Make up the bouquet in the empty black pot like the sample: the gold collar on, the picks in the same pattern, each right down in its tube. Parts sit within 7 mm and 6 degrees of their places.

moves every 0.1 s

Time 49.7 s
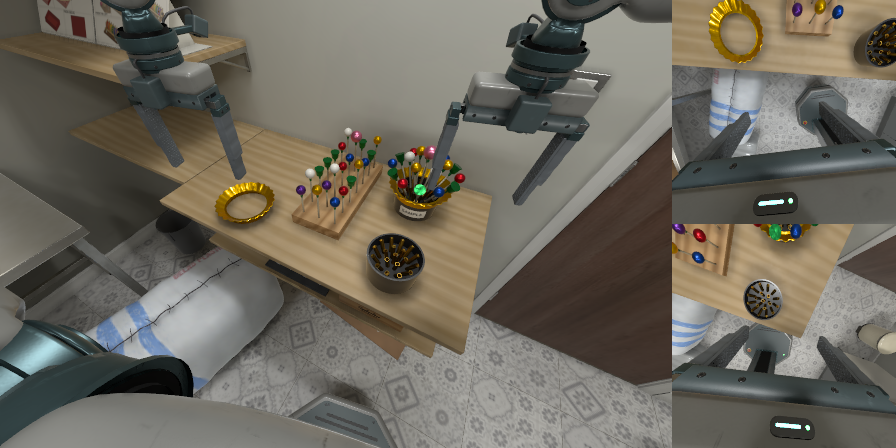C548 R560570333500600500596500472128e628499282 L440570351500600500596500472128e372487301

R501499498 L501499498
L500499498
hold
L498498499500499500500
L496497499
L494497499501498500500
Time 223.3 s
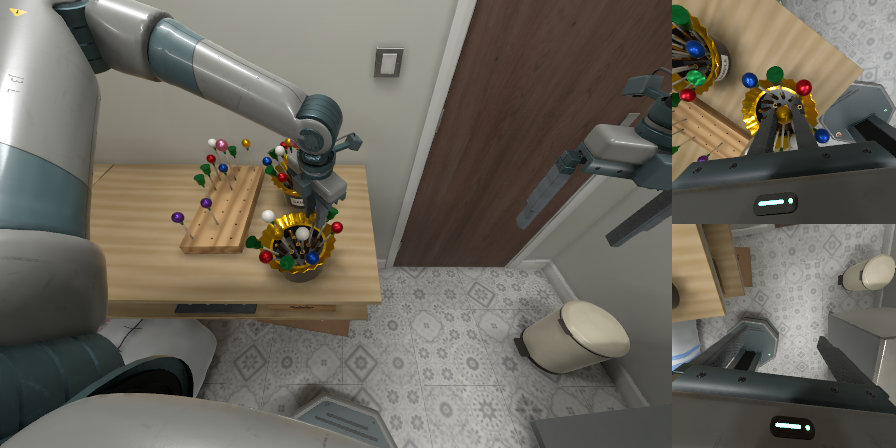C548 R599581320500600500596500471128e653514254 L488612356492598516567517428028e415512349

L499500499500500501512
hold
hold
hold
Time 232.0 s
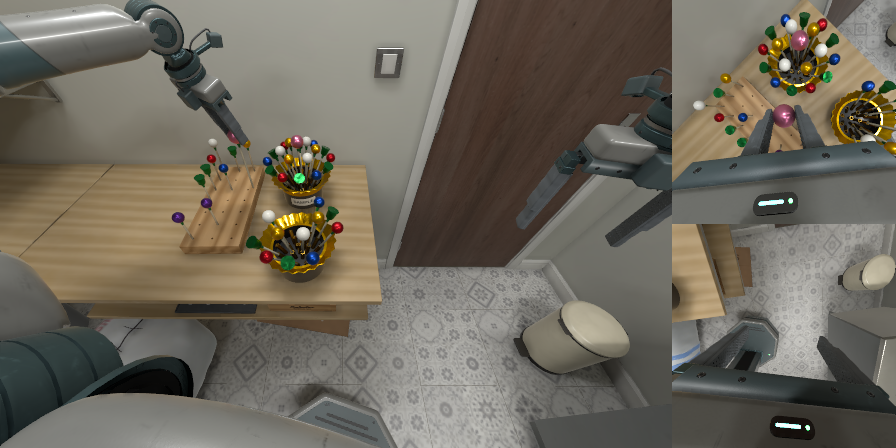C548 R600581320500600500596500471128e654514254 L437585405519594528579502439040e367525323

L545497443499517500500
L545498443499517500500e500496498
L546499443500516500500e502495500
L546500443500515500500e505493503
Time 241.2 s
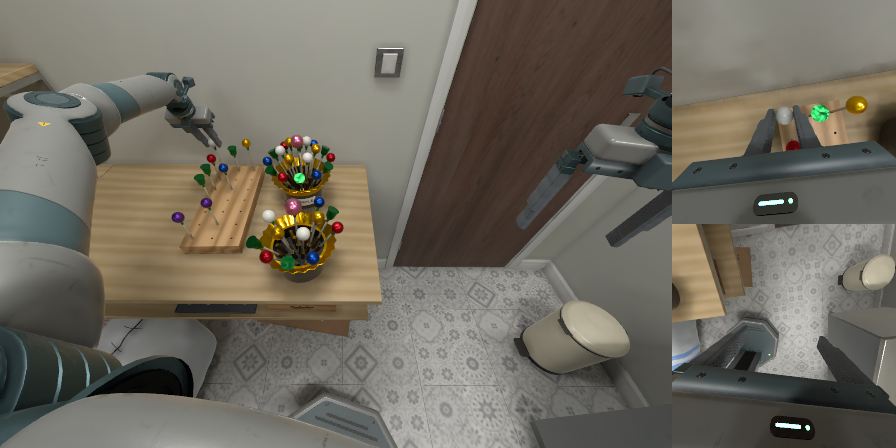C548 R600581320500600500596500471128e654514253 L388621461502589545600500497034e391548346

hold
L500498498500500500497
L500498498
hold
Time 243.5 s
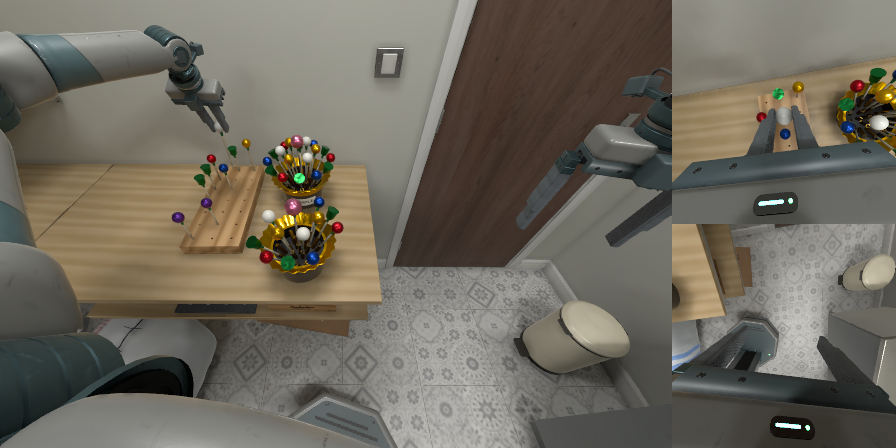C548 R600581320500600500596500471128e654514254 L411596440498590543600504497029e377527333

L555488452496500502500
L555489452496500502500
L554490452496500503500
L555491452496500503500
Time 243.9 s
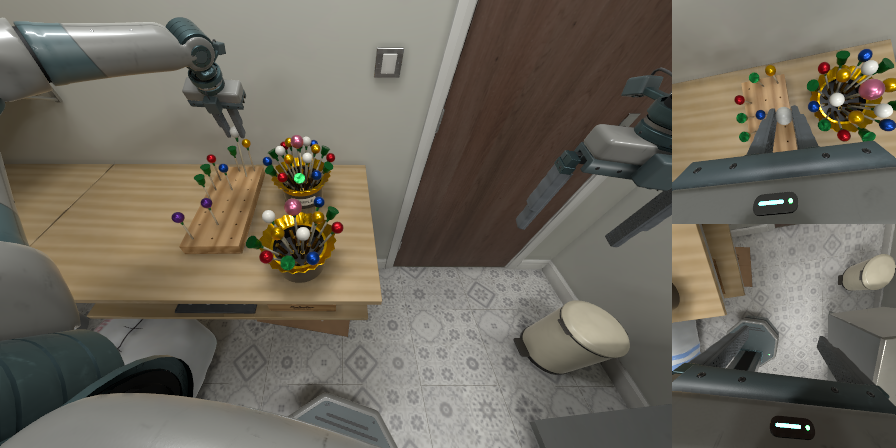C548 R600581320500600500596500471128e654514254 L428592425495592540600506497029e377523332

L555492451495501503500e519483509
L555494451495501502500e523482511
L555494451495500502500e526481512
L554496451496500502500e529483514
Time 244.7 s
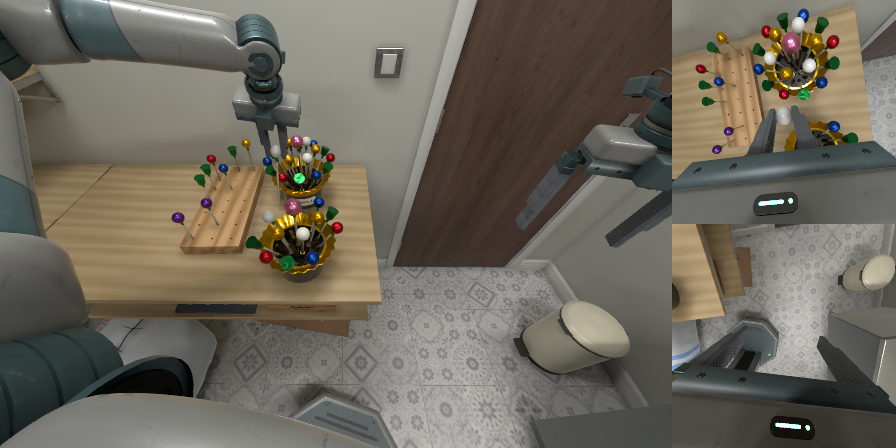C548 R600581320500600500596500471128e654514254 L464590393489594533599513497029e394511339

L550506449496500502500
L544512452
L537517457497500501500
L525521467
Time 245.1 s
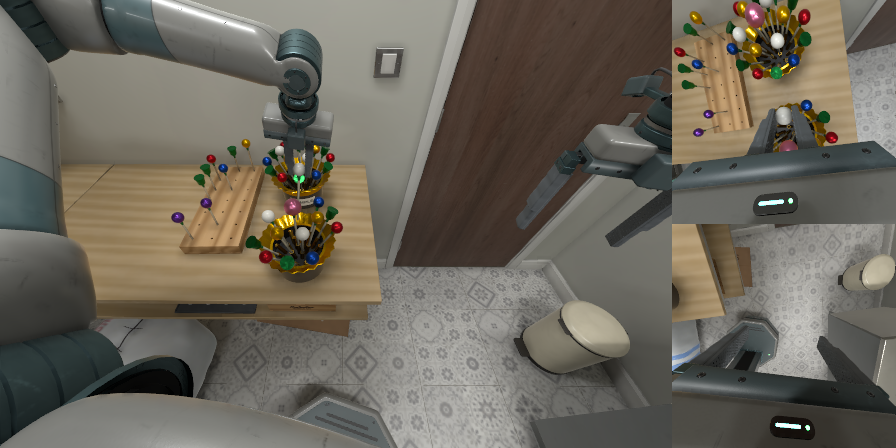C548 R599581320500600500596500471128e653514254 L479593377487595530599515496029e407508344

L514522478e519504509
L505517488e510505506
L500510494
hold
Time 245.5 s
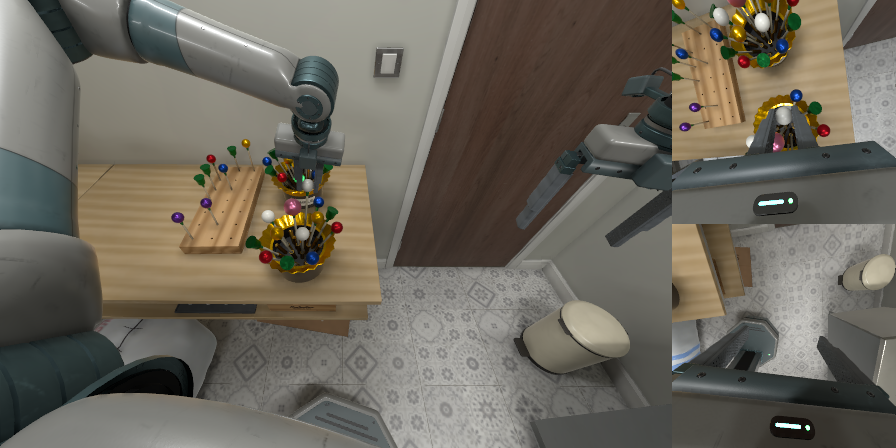C548 R599581320500600500596500471128e653514254 L483599371487595529599515496029e411509346

hold
hold
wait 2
L499499500
L498499501
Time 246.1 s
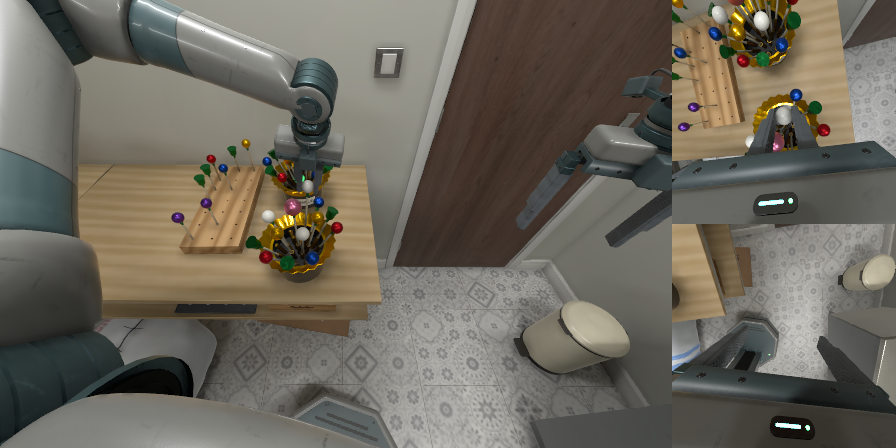C548 R599581320500600500596500471128e653514254 L483599371487595529599515496029e411509346

hold
L498500500
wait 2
L499499499
hold
L499501499
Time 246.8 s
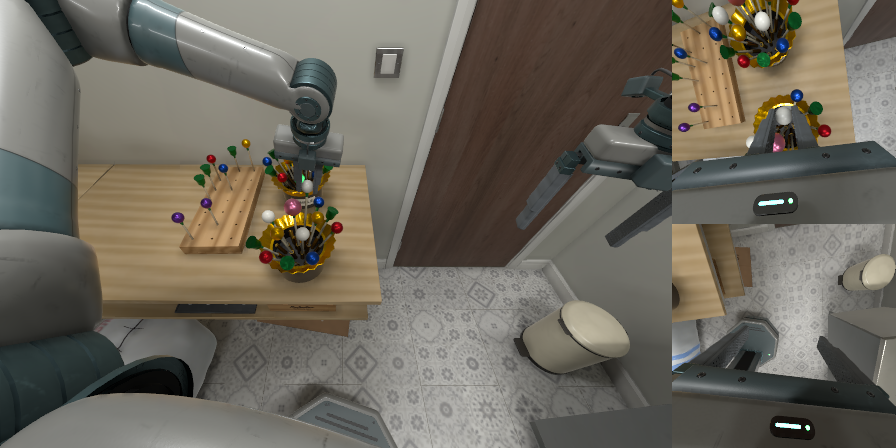C548 R599581320500600500596500471128e653514254 L483600372487595529599515496029e411509346

L499504498
L499508498
L498511497
L497516495
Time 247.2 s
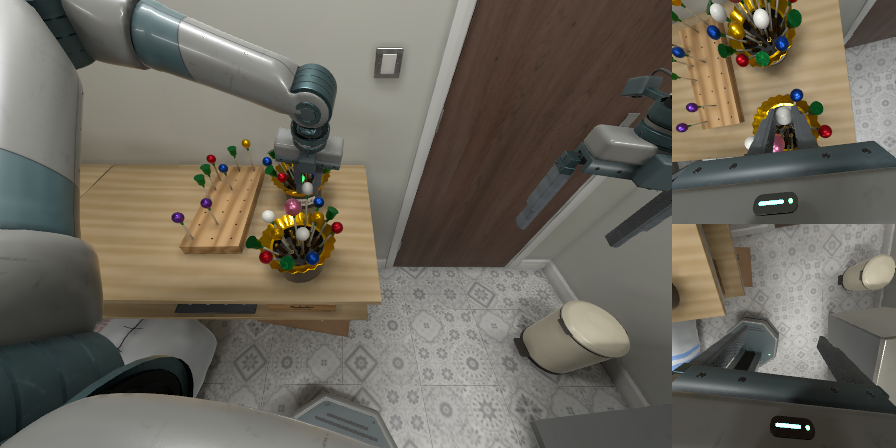C548 R599581320500600500596500471128e653514254 L483602372487595529599515496029e411510347

L496522494
L496524494
L496523494
L497516495
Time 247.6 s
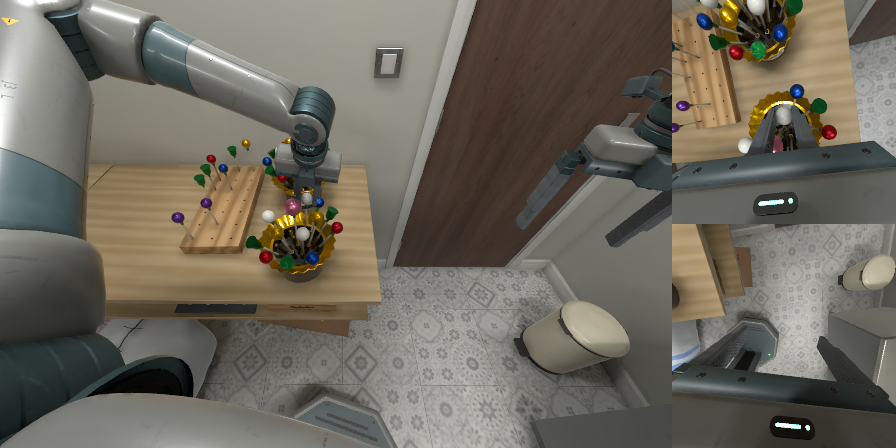C548 R599581320500600500596500471128e653514254 L482609370487595529599515496029e411515349

hold
hold
L499500499
L499500499
hold
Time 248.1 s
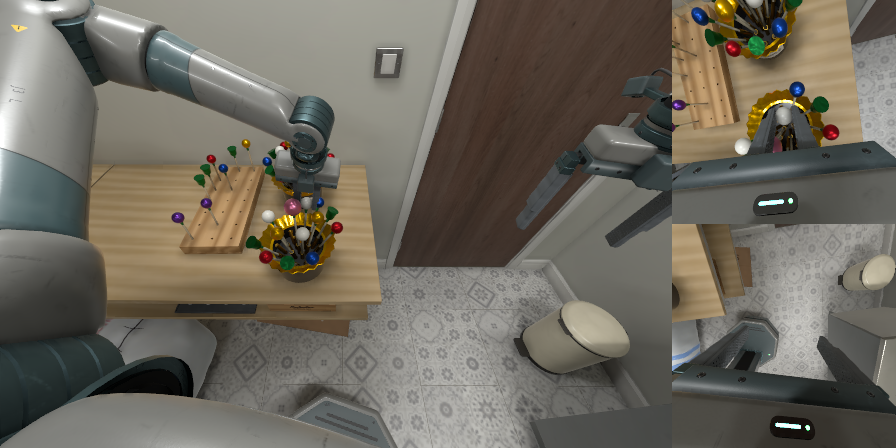C548 R599581320500600500596500471128e653514254 L481612369487595529599515496029e411516349

L499500499500500500511
hold
hold
hold
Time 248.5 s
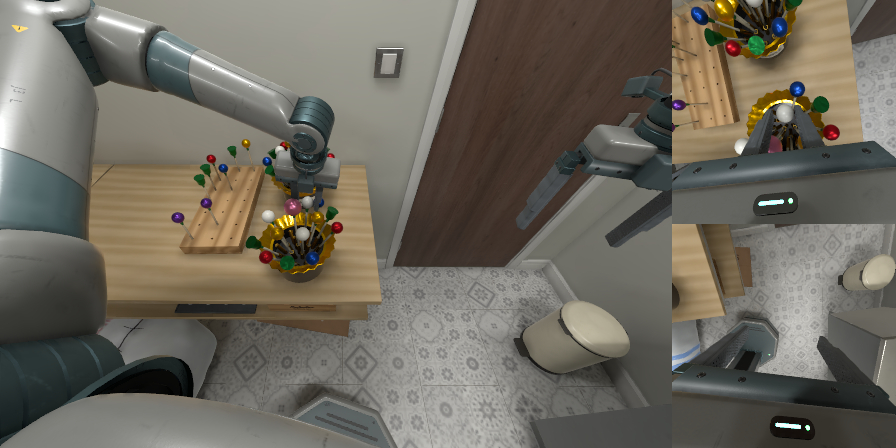C548 R599581320500600500596500471128e653514254 L481612369487595529599515496040e411516349

L500493498
L501475495e500484494
L497459497501500500500e493476488
L484455511502500499500e479479483
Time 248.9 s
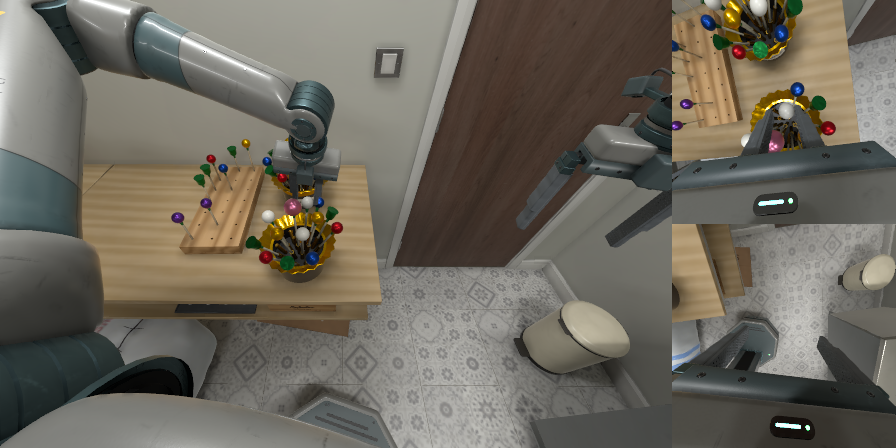C548 R599581320500600500596500471128e653514253 L481604369487595529599515496040e410512347

L470463527503500499500
L459475542504500498500
L454484550504500498500
L452490553505500498500e460514484
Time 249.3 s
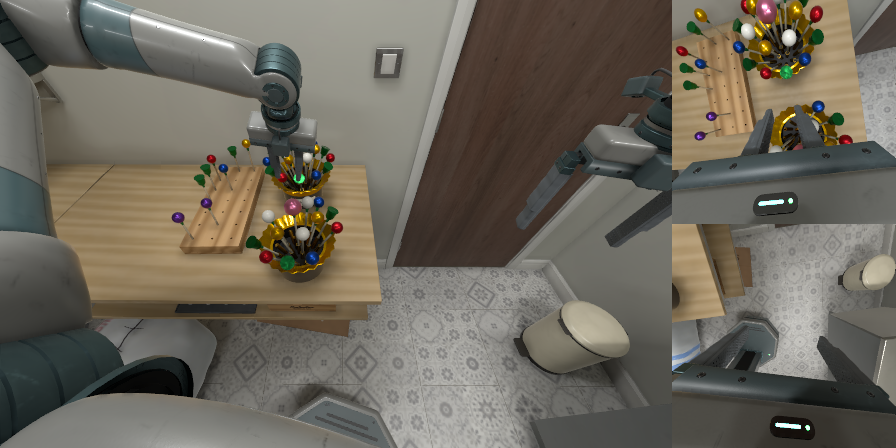C548 R600581320500600500596500471128e654514254 L469595383489594533599513496040e397511341

L453493553506500498500e465514485
L454495553507500498500e468515486
L454496552507500498503e472517488
L454498553507500497500e475518489
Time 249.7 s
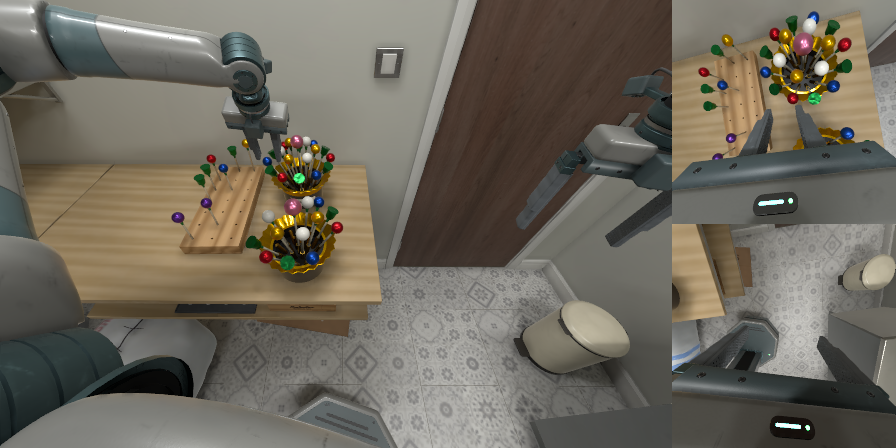C548 R600581320500600500596500471128e654514254 L454594400492592539599510497043e386516336

L454500553507500497500e478517490
L454502554507500497500
L455503553507500497500
L455504553508500497500
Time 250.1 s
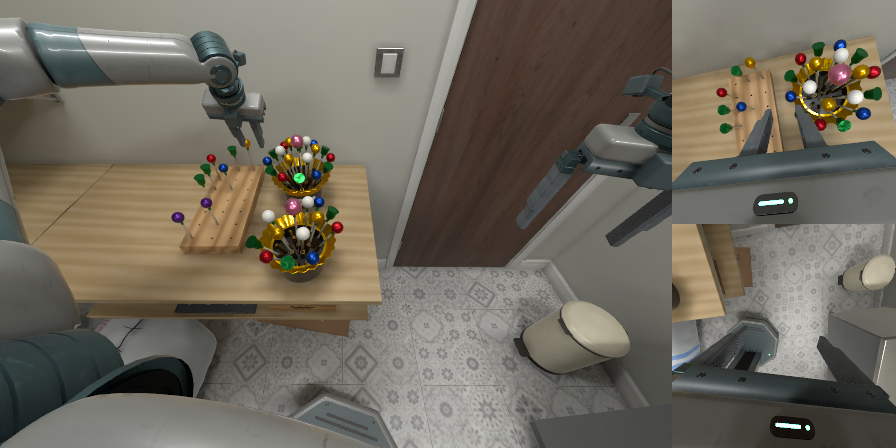C548 R600581320500600500596500471128e654514254 L439595419495589545600506497043e378522333

L455505553508500497500e492516499
L455507553508500498500
L456508553507500498500
L456511552507500498500
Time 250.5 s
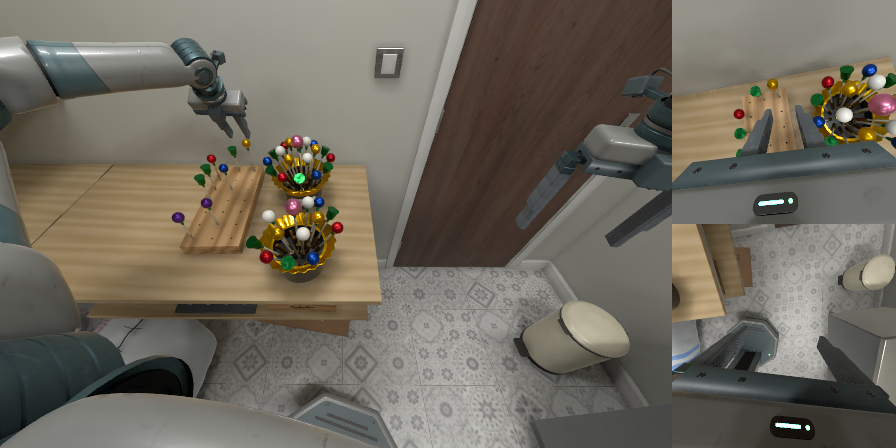C548 R600581320500600500596500471128e654514254 L424598437498586552600504498043e376527332

L457513552506500498500
L457517550506500498500e512519515
L460522548506500498500e516519517
L465529542505500498500
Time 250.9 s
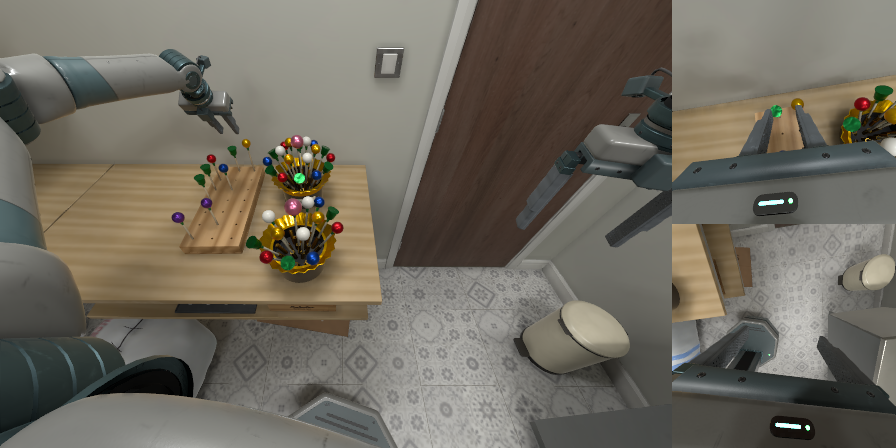C548 R600581320500600500596500471128e654514253 L411603452500583556600501498043e378533336

L474532533504500498500
L485524519503500499500
L494512508
hold
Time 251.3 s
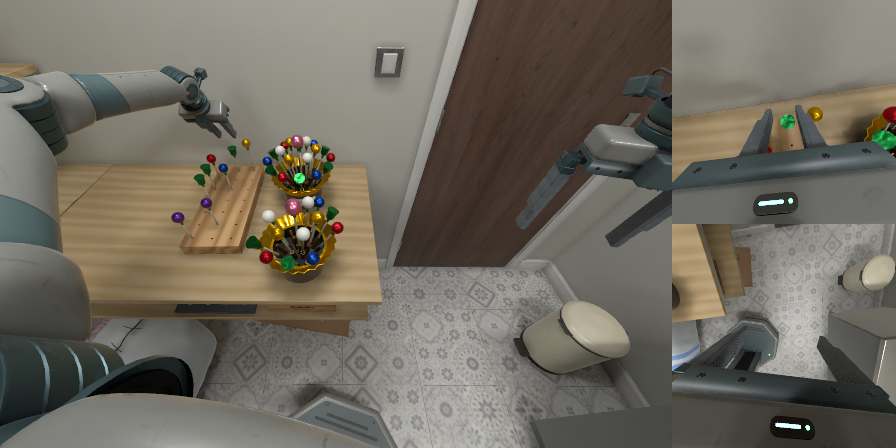C548 R600581320500600500596500471128e654514253 L404612461502581559600500497043e382540339

hold
hold
L502499499
hold
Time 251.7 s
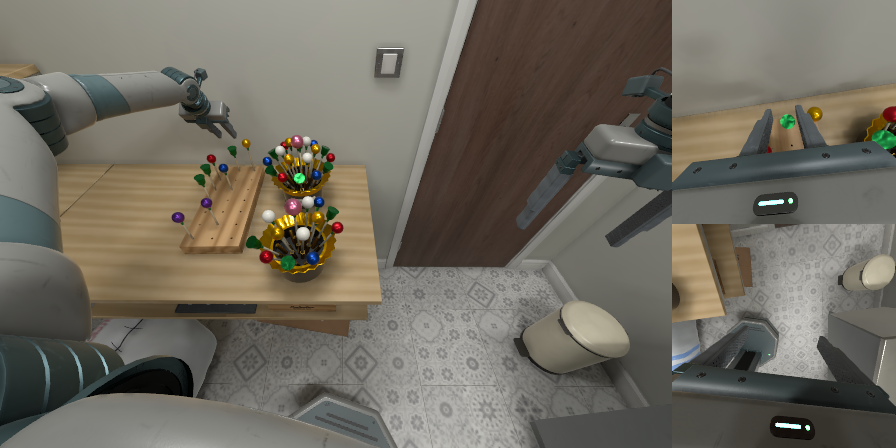C548 R600581320500600500596500471128e654514253 L404612461502581559600500497043e382540340

hold
L503498499
hold
hold
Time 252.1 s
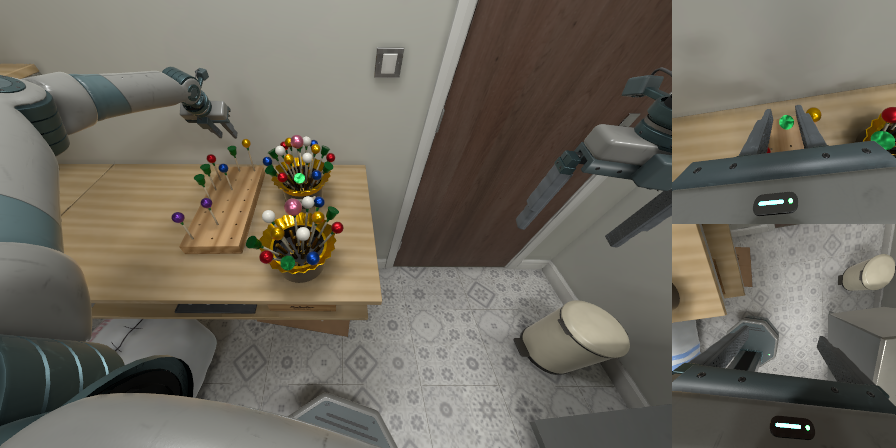C548 R600581320500600500596500471128e654514253 L404612461502581559600500497043e382540340

hold
hold
L501512498
L501524498
L500533498
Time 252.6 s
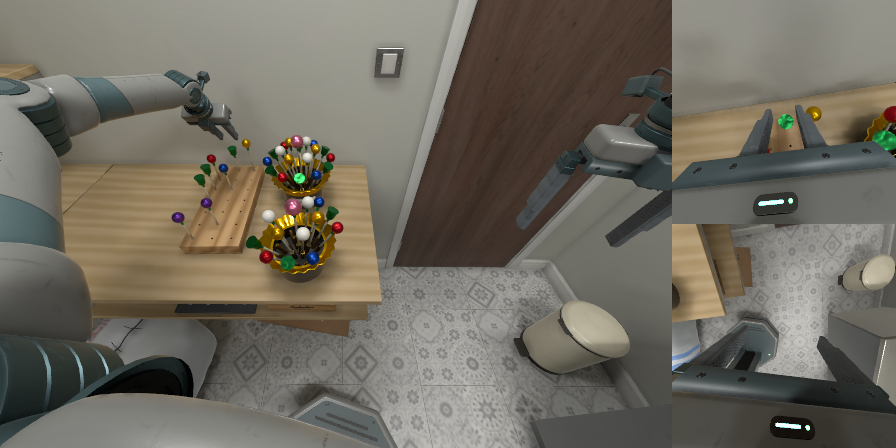C548 R600581320500600500596500471128e654514254 L405615461501581559600500497043e382541340

L500532499
L500525499
L501519498
L501510498
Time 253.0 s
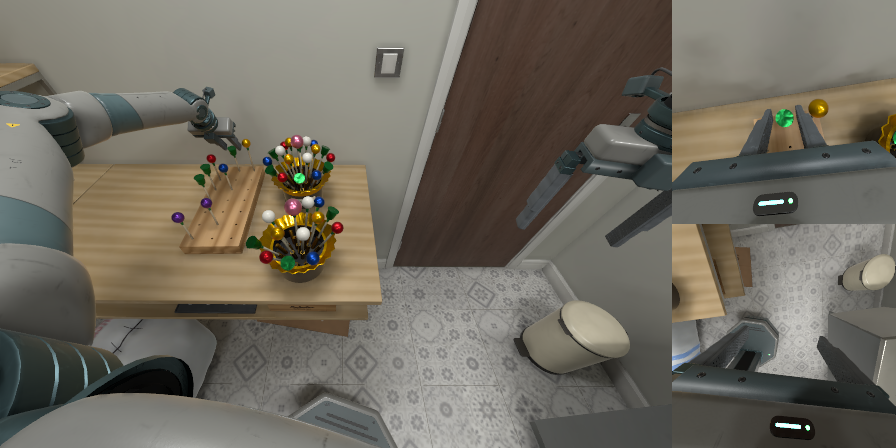C548 R600581320500600500596500471128e654514253 L404625461502581559600500497043e383546341

hold
hold
L500498499500500500497
L500498499500500500496
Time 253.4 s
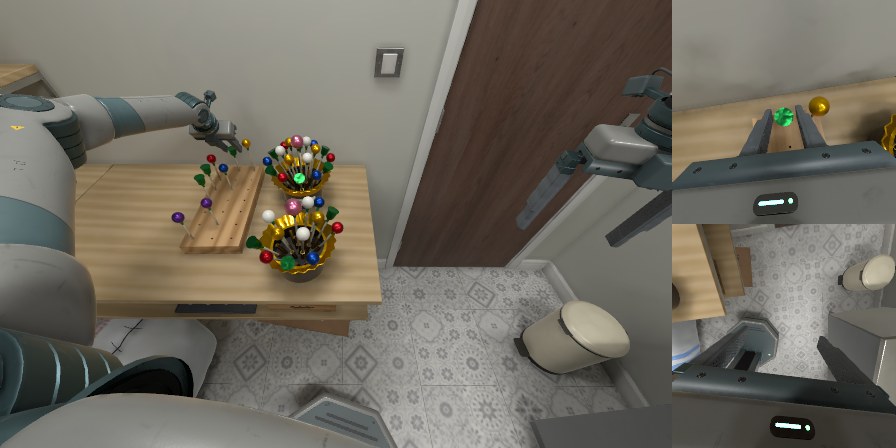C548 R600581320500600500596500471128e654514253 L404626461502581559600500497039e384547341

hold
L501499498500500500497
hold
L501499498500500500497
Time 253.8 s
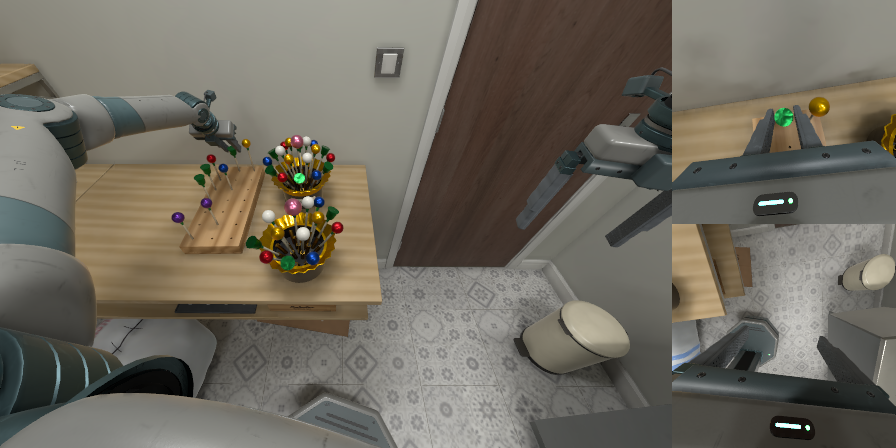C548 R600581320500600500596500471128e654514253 L405626461502581559600500497036e384547341

hold
L500498499500500500497
hold
hold
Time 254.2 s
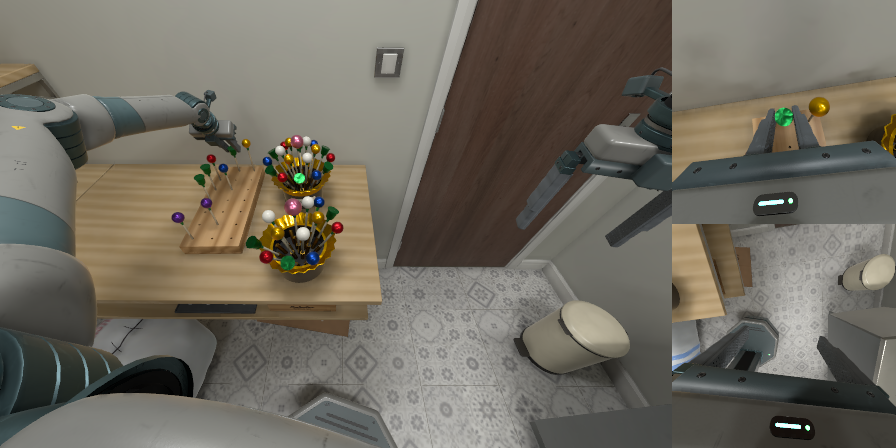C548 R600581320500600500596500471128e654514253 L404626461502581559600500497030e384547341

hold
hold
hold
L500498498
L499498497
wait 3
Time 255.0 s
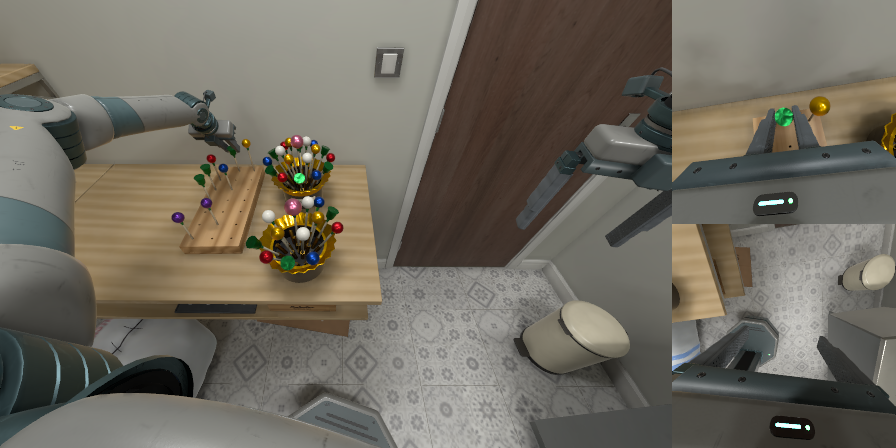C548 R600581320500600500596500471128e654514253 L404626461502581559600500497030e383547341

hold
L501483498e502490500
L501467497
L502449492500499501500
L504444483499498501500
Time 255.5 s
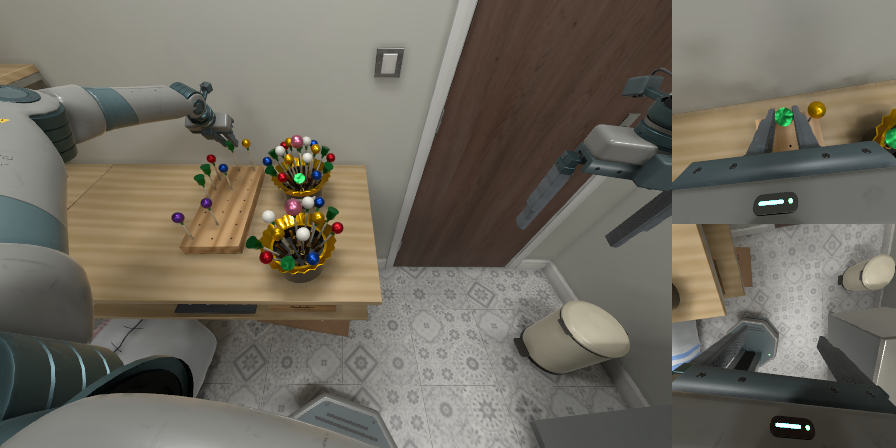C548 R600581320500600500596500471128e654514253 L404618460501581559600500498030e382542340

L509448468497495501500
L516458453495492502500e484471482
L523468443493489503500e488471484
L529473440492487503500e496472490
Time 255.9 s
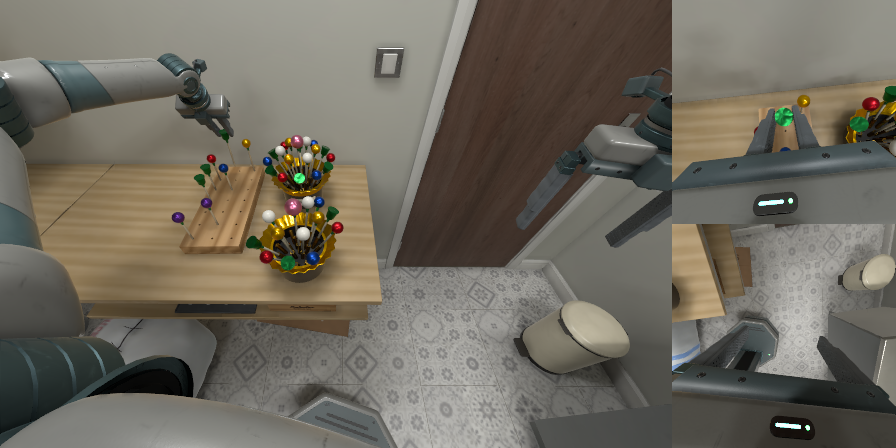C548 R600581320500600500596500471128e654514253 L409603448496583555600502505030e376533334

L534477441491486503500e505475498
L539480443489485504500e516474506
L545482446488484504500e527474514
L549484448488482505500e537473520
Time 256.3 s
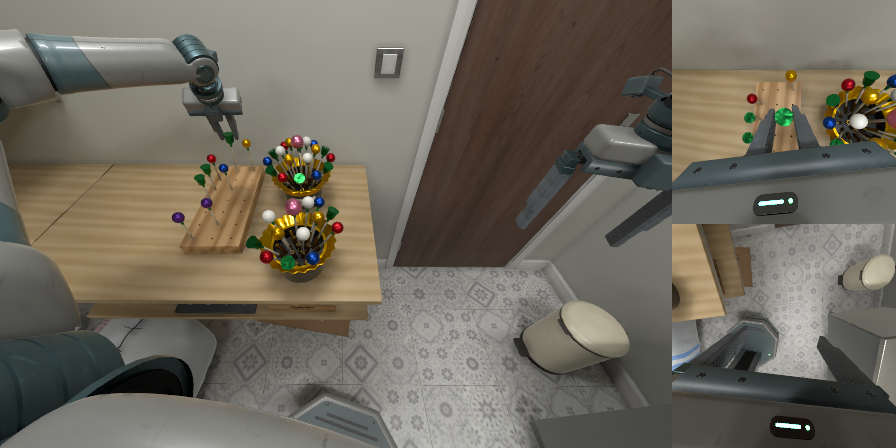C548 R600581320500600500596500471128e654514254 L420596429484588544597507521030e378524333

L553488451488482505500e545473523
L556491453488482505500
L558494456488482504500
L560497459488482504500
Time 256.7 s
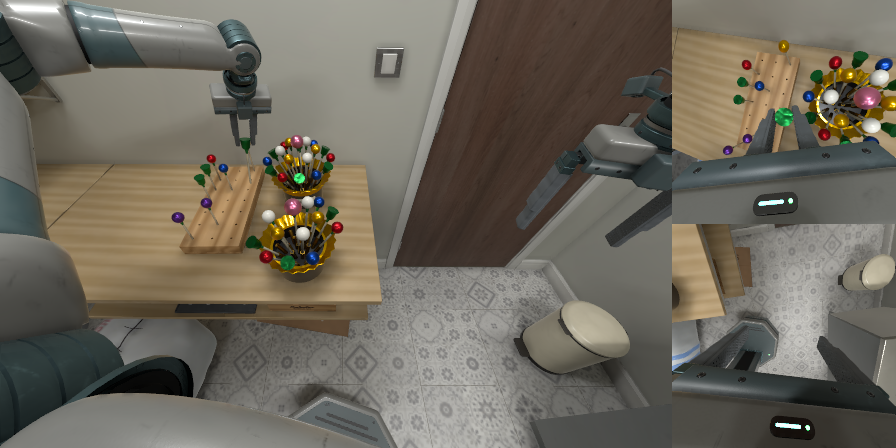C548 R600581320500600500596500471128e654514254 L438593414471592528591516539030e392516340

L561502462488483504500e566490528
L562506464489484504500e567494526
L562512465490485503500e567500524
L560518466491486503500e561506520
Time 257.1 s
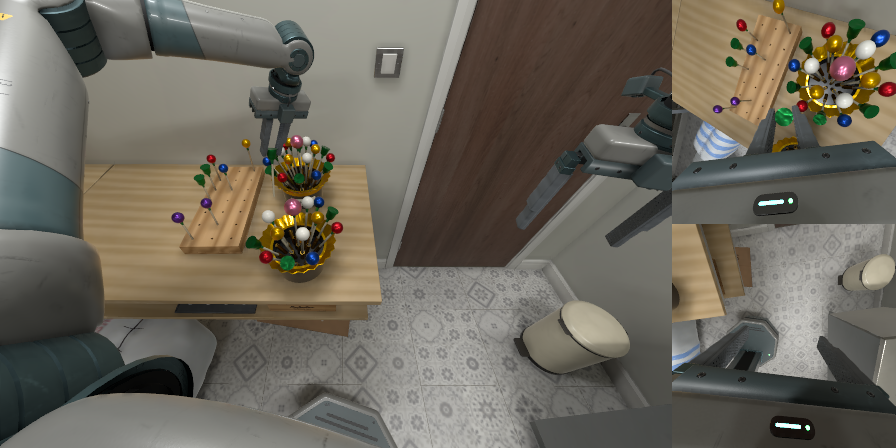C548 R599581320500600500596500471128e653514253 L458594402463592510581526553030e413513348

L550526468493489502500
L539531471494491502500
L523532475496494501500
L512528481
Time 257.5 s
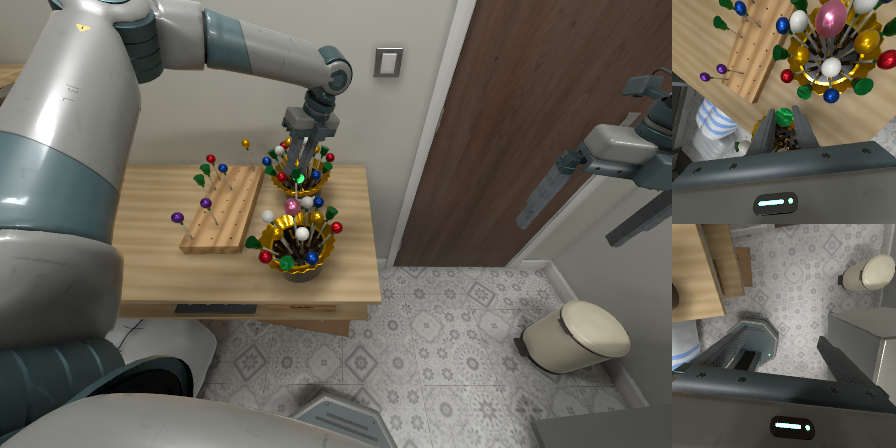C548 R599581320500600500596500471128e653514253 L473604392460591499573533560030e427517354

L503518488
hold
hold
L499500499
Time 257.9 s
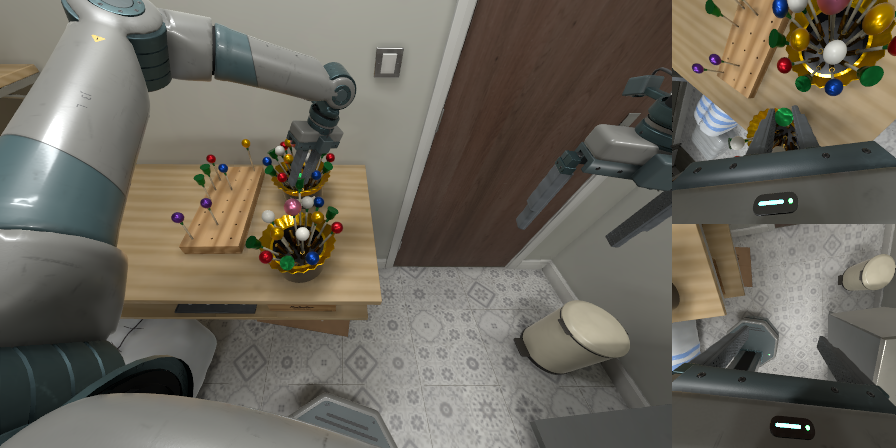C548 R599581320500600500596500471128e653514253 L474609389460592498572533561030e428519354

hold
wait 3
L498499500
hold
hold
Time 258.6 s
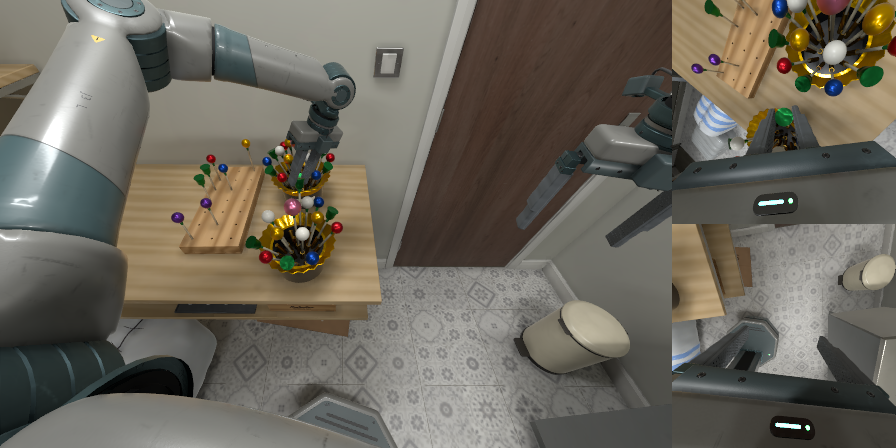C548 R599581320500600500596500471128e653514253 L474609389460592498572533561030e428520354

L498500499
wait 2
L499499499
hold
L501500498
L501501498
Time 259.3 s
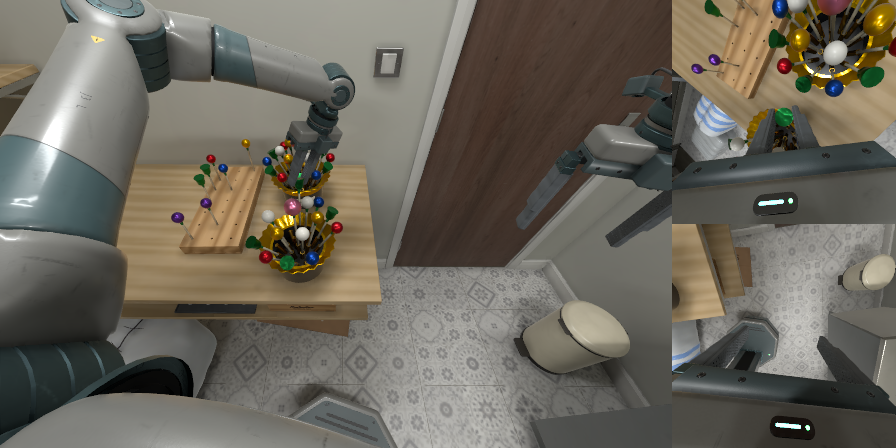C548 R599581320500600500596500471128e653514253 L474609389460592498572533561030e428520354

L501503497
L500505496
L499508494
L498513491
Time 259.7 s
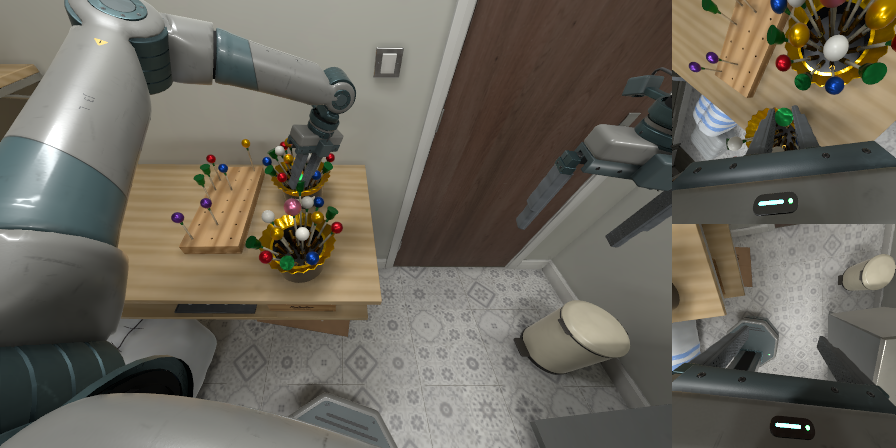C548 R599581320500600500596500471128e653514253 L474611388460592498572533561030e428521355

L498518488
L498521487
L499521487e503509503
L499517489
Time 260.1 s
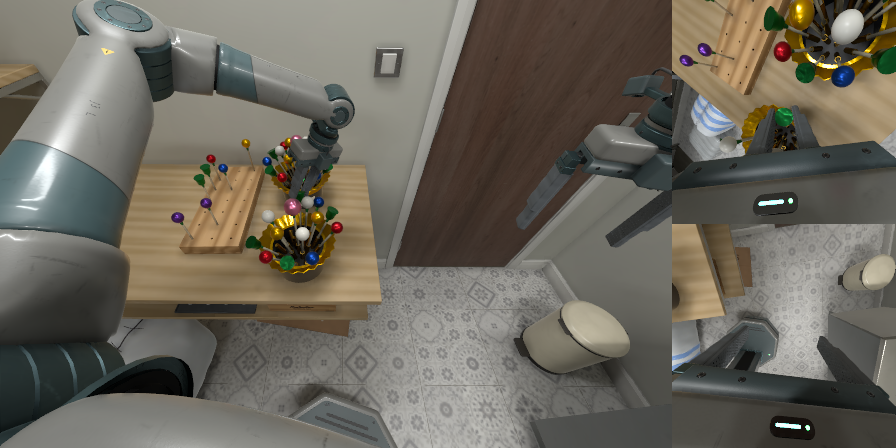C548 R599581320500600500596500471128e653514253 L474618384460592498572533561030e427524355

hold
hold
hold
L499500499500499500512
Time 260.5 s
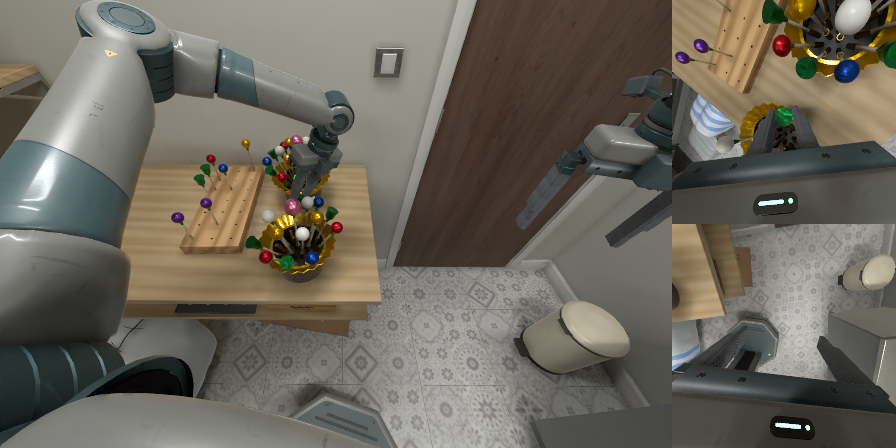C548 R599581320500600500596500471128e653514253 L474620383460592498572533561030e427524356

hold
hold
hold
L500497499
L506482500500501500500
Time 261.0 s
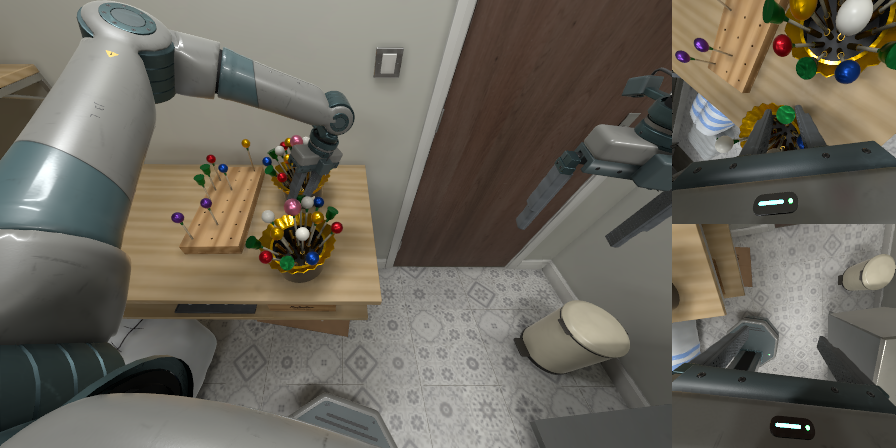C548 R599581320500600500596500471128e653514253 L474620383460592498572533561042e428524356

L511465504501501499500
L505452515502503499500
L492450528503505498500
L476456540505507497500e483482491
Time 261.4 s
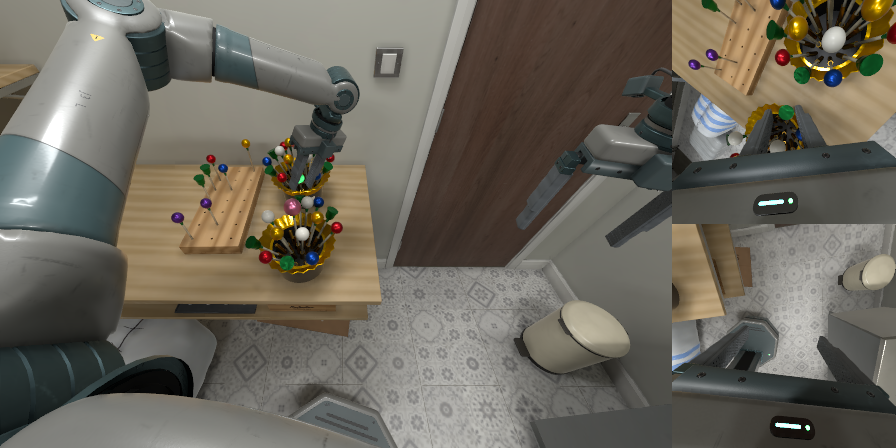C548 R599581320500600500596500471128e653514253 L475607388461592500574531560042e427518354

L466465548506508497500
L459475552507509497500
L457482554507510496500
L456487554508511496500e469504493
